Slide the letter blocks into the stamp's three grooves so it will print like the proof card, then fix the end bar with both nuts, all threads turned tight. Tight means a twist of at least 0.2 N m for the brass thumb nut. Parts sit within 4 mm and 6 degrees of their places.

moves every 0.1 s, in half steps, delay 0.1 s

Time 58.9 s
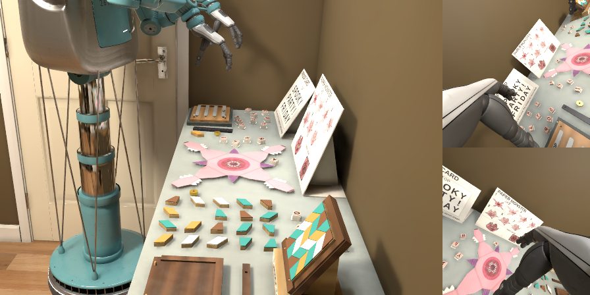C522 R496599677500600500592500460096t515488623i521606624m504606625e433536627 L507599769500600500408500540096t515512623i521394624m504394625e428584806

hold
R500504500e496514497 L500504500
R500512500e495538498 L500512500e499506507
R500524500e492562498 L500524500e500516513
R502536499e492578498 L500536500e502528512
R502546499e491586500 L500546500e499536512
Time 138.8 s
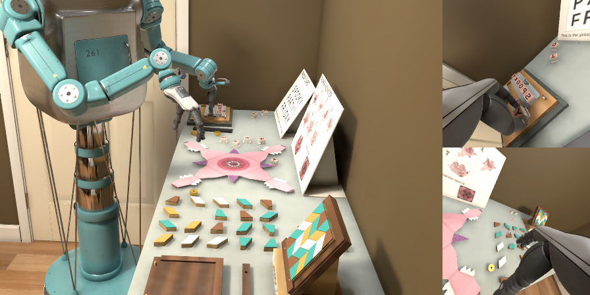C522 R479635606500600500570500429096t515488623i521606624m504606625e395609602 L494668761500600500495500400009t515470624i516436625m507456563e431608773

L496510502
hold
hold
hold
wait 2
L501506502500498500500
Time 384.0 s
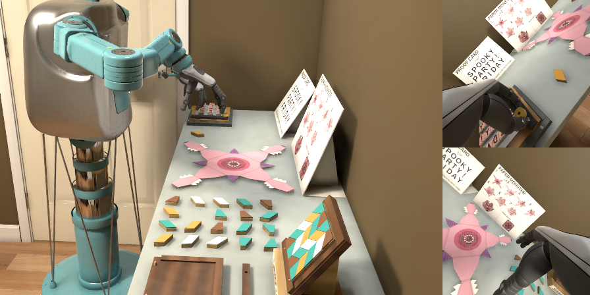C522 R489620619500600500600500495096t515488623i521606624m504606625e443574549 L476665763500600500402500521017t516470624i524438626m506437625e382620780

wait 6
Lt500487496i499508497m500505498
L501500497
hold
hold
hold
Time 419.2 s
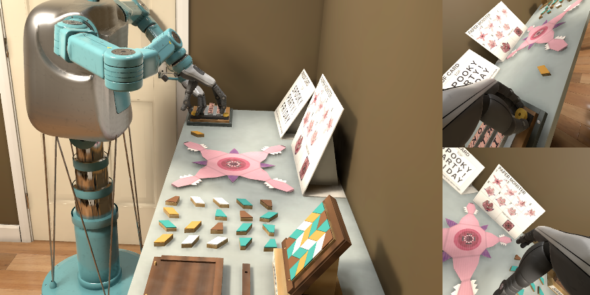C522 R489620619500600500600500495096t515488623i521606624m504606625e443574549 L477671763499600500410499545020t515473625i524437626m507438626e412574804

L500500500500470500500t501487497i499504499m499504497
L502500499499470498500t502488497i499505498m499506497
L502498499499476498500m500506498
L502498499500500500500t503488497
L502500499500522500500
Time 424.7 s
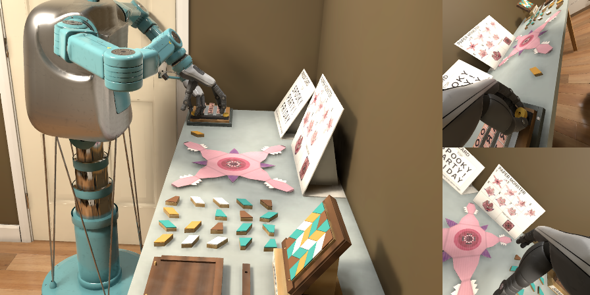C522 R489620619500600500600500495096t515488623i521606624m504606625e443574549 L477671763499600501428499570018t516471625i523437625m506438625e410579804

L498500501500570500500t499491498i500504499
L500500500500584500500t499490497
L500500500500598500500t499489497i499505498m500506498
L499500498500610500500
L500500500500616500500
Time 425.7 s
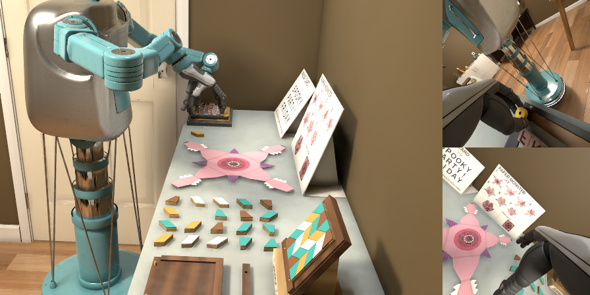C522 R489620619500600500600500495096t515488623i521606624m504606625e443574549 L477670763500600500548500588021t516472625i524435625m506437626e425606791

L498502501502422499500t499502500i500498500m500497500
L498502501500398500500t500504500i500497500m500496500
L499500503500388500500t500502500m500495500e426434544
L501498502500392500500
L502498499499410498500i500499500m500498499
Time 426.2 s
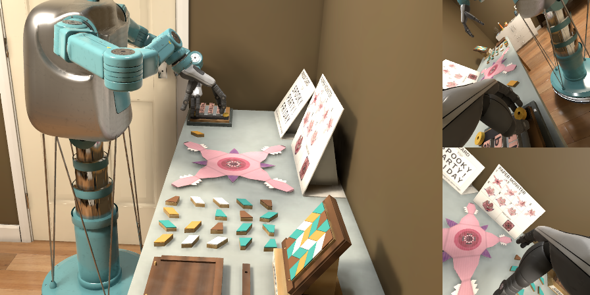C522 R489620619500600500600500495096t515488623i521606624m504606625e443574549 L477671763499600501465499594029t515475625i524432625m506431626e409593800

L502500499499424498500
L500500500499432498500t500496500i500503500m500504500
L500500500499448498500t500493500i500505500m500505500
L499500498499464498500i500505500m500505500
L499500498500472500500t500499500i500506500m500506500
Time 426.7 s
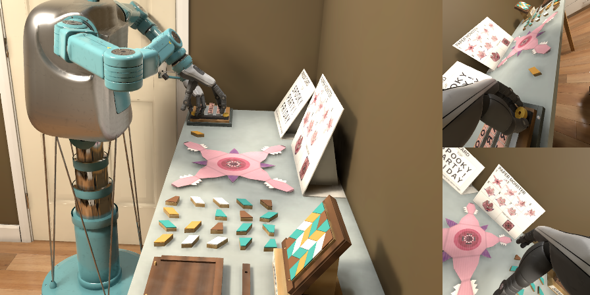C522 R489620619500600500600500495096t515488623i521606624m504606625e443574549 L477671763500600501422499562021t515472625i524436626m506435625e411576804

L501500497498472501500i500503500m500505500
L499500498498472501500t500496499m500501499
L497500499500472500500t501491498i499502499m500501499
L500500500500472500500t501487497i499503499m500503498
L502500499500472500500t502487496i499505498m500506497
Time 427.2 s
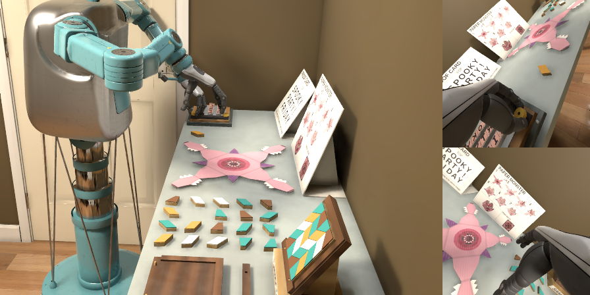C522 R489620619500600500600500495096t515488623i521606624m504606625e443574549 L476671763499600500409499541018t514470625i524438626m506436626e412573804

L503500501500472500500t502488497
L503498501500470500500
L502498499499486498500
L502500499500514500500t502488497
L500500500500530500500
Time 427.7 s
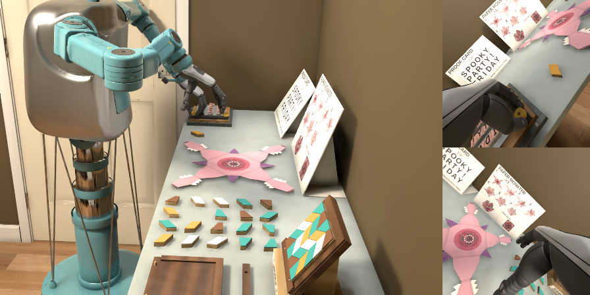C522 R489620619500600500600500495096t515488623i521606624m504606625e443574549 L477671763499600500405499530018t515470625i524438625m506437625e412574804

L500498500500532500500
L500500500500530500500
L500500500500528500500
L500498500500528500500
L503500501500528500500
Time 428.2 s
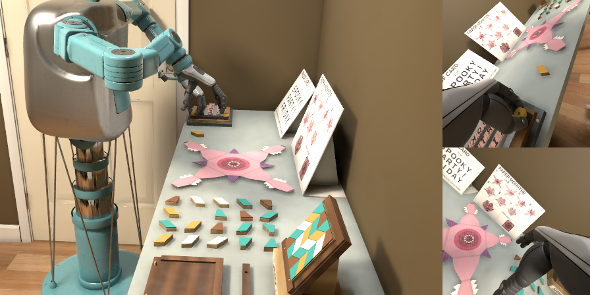C522 R489620619500600500600500495096t515488623i521606624m504606625e443574549 L476671763499600500416499554017t516470625i524438625m506437625e412574804

L502500499499528498500
L502498499499530498500
L501500502502542499500
L500500500502562499500
L500498500500576500500t498489497m500505499
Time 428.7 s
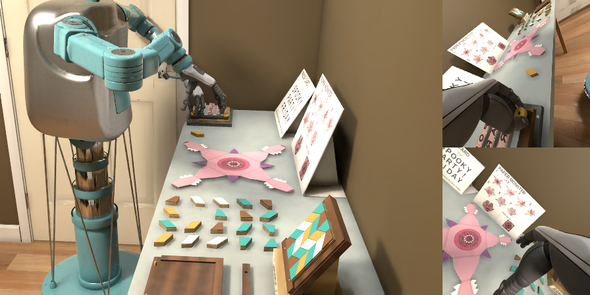C522 R489620619500600500600500495096t515488623i521606624m504606625e443574549 L477671763500600501441499580017t517470625i524437625m506437625e407585803

L500500500498590501500
L502500499500604500500
L502500499500612500500
L500500500503614501500
L500498500503592501500
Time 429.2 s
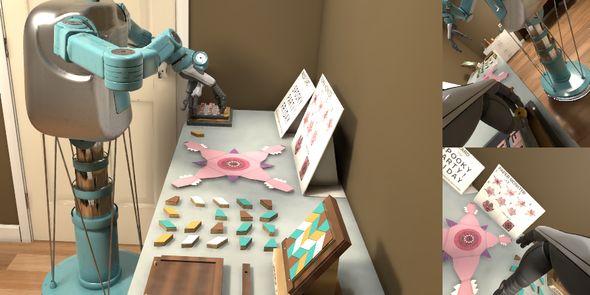C522 R489620619500600500600500495096t515488623i521606624m504606625e443574549 L477671763501600499528500596017t516470625i524438625m506437625e420604794

L502498499503558501500
L500498500501530502500
hold
L500500500503502501500
hold
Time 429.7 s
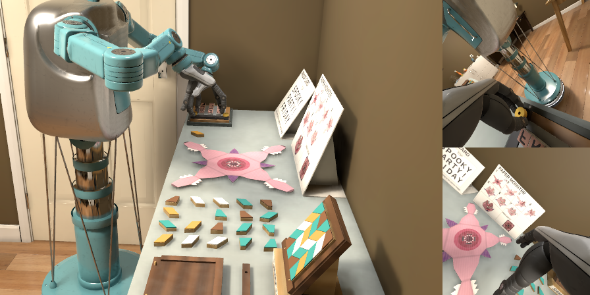C522 R489620619500600500600500495096t515488623i521606624m504606625e443574549 L477671763500600499554500584018t516470625i524438625m506437626e426607790

L500498500t498490497i499504499m500505498
L500498500501494502500t499495499i500502500m500502499
L502498499501486502500t500501500i500499500m500499500
L500500500502454499500
L500500500502416499500t500501500i500498500m500498500
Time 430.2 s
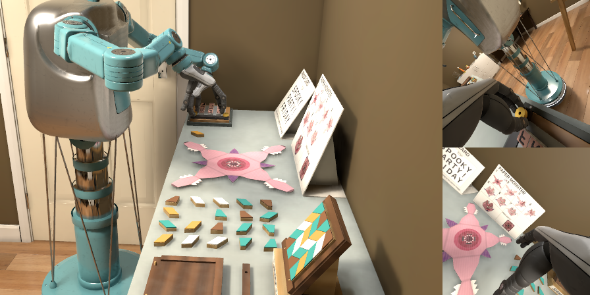C522 R489620619500600500600500495096t515488623i521606624m504606625e443574549 L477671763500600500540500591021t516472625i525436626m506436626e423606792

L498500501500392500500t500502500i500498500m500497500e423450543
L498500501501386502500t500503500i500496500m500496500
L498500501500392500500t500504499m500496500
L501500502500404500500t500502500m500498500
L501502502500416500500t500493500i499505500m500505500
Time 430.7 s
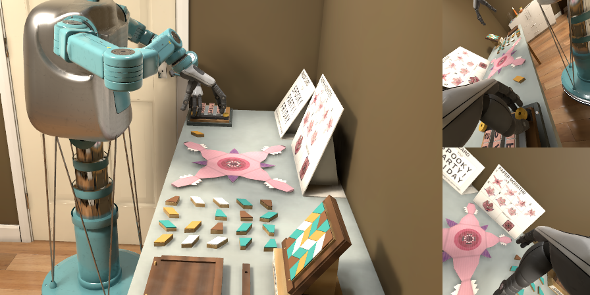C522 R489620619500600500600500495096t515488623i521606624m504606625e443574549 L477671763499600501449499586029t515476625i524432626m506431626e407589802

L500500500499438498500t500494500
L499500498499460498500t500493500i500506500m500506500
L501500497500470500500t500499500i500501500m500506500
L499500498500472500500m500506499
L499500498500472500500t501493498i499503499m500501499
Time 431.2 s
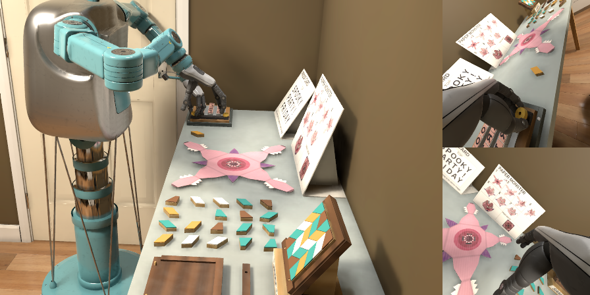C522 R489620619500600500600500495096t515488623i521606624m504606625e443574549 L477671763500600501419499559020t514473625i524437626m506438626e411575804

L499500498500472500500t502489497i499505499m500502498
L499500498500472500500t502486496i499506498m500504497
L499500498500468500500t503486496
L502500499500460500500m500506498
L502498499499462498500
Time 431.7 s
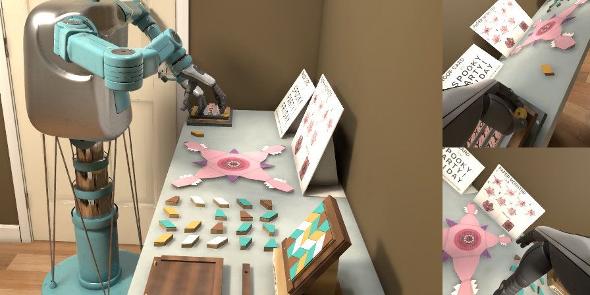C522 R489620619500600500600500495096t515488623i521606624m504606625e443574549 L477671763499600501406499534018t513471624i524438625m507437625e412574804

L502498499499488498500
L502500499500518500500
L502498499500530500500
L500498500500530500500e502496499
L499500498500530500500
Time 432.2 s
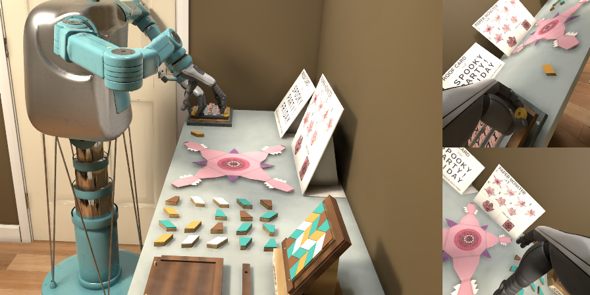C522 R489620619500600500600500495096t515488623i521606624m504606625e443574549 L477671763500600500410499543018t514471624i524438625m507438625e412573804

L500500500500530500500e494510501
L502500499500528500500
L502498499500528500500
L500498500500528500500
L502500499500536500500
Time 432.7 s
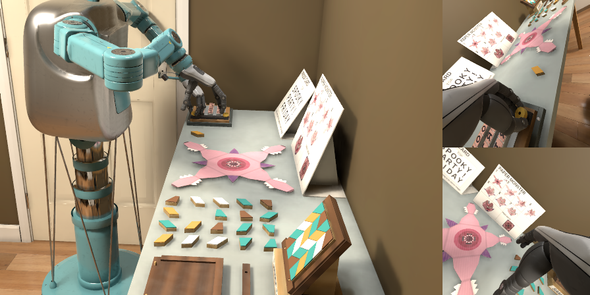C522 R489620619500600500600500495096t515488623i521606624m504606625e443574549 L477671763500600501426499567018t515471624i524437625m507438625e410577804

L500500500501554502500
L499498498498570501500
L499500498498584501500
L499500498500598500500
L499500498500610500500
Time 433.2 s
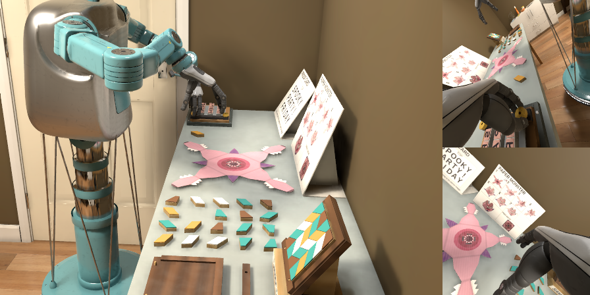C522 R489620619500600500600500495096t515488623i521606624m504606625e443574549 L477671763500600500480500598018t516471624i524437625m507438625e411597799

L499500498500614500500
L500498500503602501500t500492498i500504499m500503499
L500498500503570501500t500499500i500501500m500501500
L498498501503534501500t500501500i500499500m500499500
L499500503503496501500t500502500i500499500m500498500
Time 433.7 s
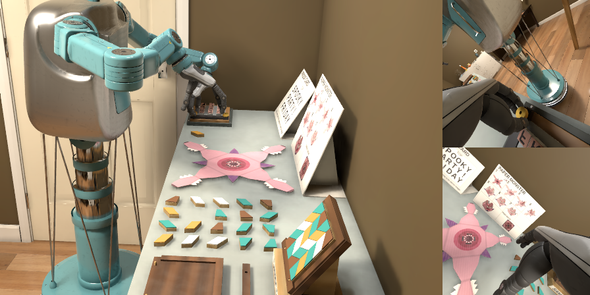C522 R489620619500600500600500495096t515488623i521606624m504606625e443574549 L477670763500600499551500586020t516472625i524436626m507439625e425606791

L499500503503460501500t500502500i500498500m500497500
L499502503500422500500t500502500i500497500m500497500
L498502501500398500500t500503500i500496500m500496500
L498500501500388500500m500495500e422432544
L501498502500392500500t499501500
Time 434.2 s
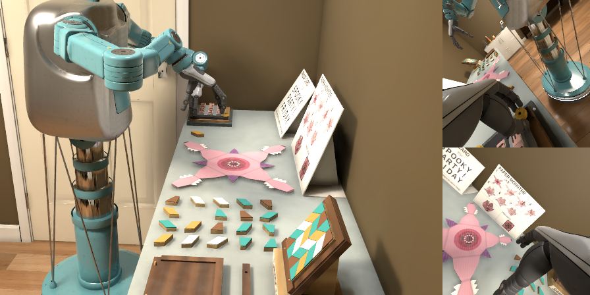C522 R489620619500600500600500495096t515488623i521606624m504606625e443574549 L477671763499600501484499599028t516476625i524432626m507433625e411598798

L503498501499408498500
L503500501501424497500
L501500502501434497500t500496500i500503500m500503500
L501500497499448498500t500493500i500506500m500505500
L501500497497462499500i500506500m500505500
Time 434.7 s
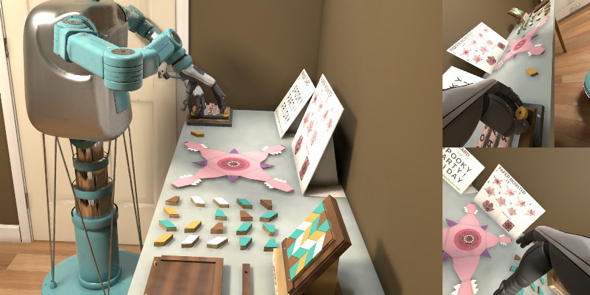C522 R489620619500600500600500495096t515488623i521606624m504606625e443574549 L477671763500600501426499567024t515473625i524434626m507434626e409578804

L499500498498470501500t500497500i500506500m500506500
L499500498500472500500t500500499m500506500
L499500498500472500500i499501499m500506499
L499500498498470501500t502495499i499503499m500501499e507490501
L500500500500470500500t502489498i499504499m499502498
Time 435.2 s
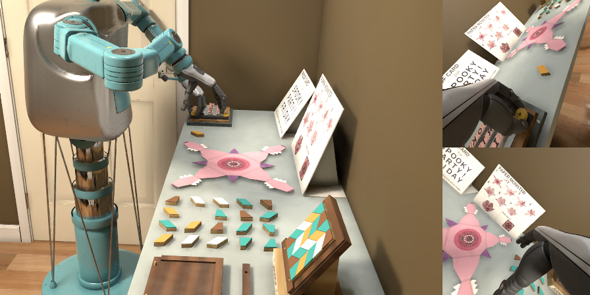C522 R489620619500600500600500495096t515488623i521606624m504606625e443574549 L477671763499600500411499545020t514473624i524438625m507439626e412574804

L500500500500470500500t502486497i499506499m499504498
L500500500499470498500t503486497m499505498e496508500
L502500499499472498500i499506498e496508500
L502500499500494500500e500502500
L500500500500518500500e504494500
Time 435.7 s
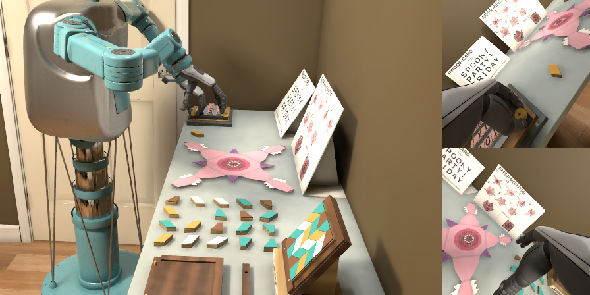C522 R489620619500600500600500495096t515488623i521606624m504606625e443575549 L477671763500600500404500527017t513472625i524439625m506439625e411575804

L500500500500530500500e504492500
L500500500500530500500e500498500
L500500500500530500500e498502501
L500500500500530500500e496508500
L501500502500528500500e492514498
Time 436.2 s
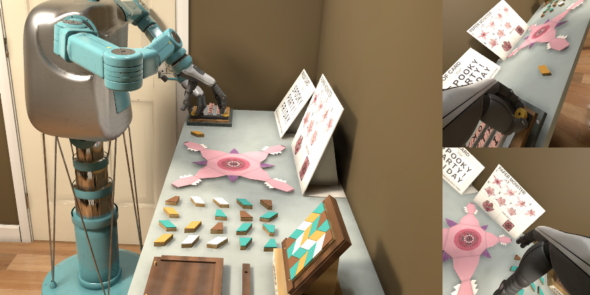C522 R489620619500600500600500495096t515488623i521606624m504606625e443574549 L477671763499600500414499552017t514471625i524439626m506439625e412574804

L501500502500528500500
L500500500502528499500e487520498
L502500499500530500500
L501500502500548500500t500487496i499507498
L500500500500568500500
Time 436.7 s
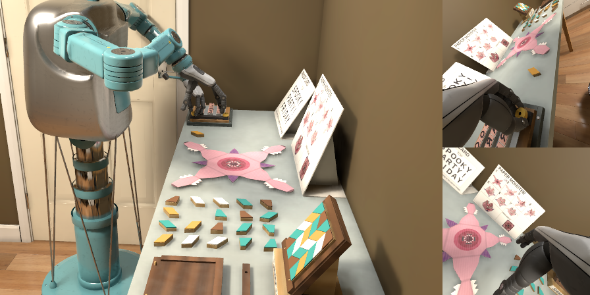C522 R489620619500600500600500495096t515488623i521606624m504606625e443574549 L477671763499600501439499579017t515471624i524438626m506439625e408582803

L500500500500580500500
L500500500500594500500t499488497
L500500500500606500500
L500500500500614500500
L501500502500610500500
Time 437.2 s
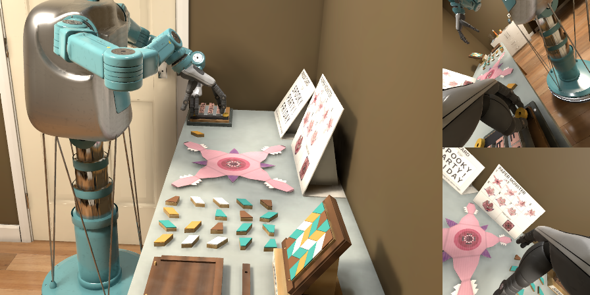C522 R489620619500600500600500495096t515488623i521606624m504606625e443574549 L477671763500600499515500599017t514471624i524438626m506439625e417603795

L503500501503580501500
L503498501503548501500
L501500502502522499500
L501500502
hold
